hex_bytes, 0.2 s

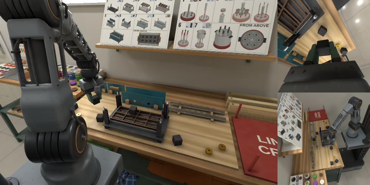R -225 400 620, 0 100 0, -76 0 -65, 33. Base. Camera 560, -1 52 85, 100 3 0

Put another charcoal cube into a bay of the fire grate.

9E96D174C7E57FD669C09800800800
